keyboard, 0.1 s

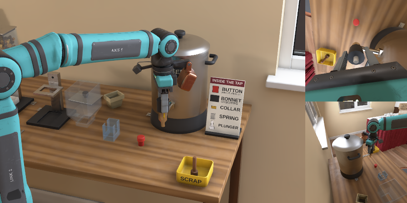R 22 769 1474, 0 100 0, -16 0 99, 51. Base. Camera 1731, -1 46 89, 100 2 0

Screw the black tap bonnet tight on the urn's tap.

-
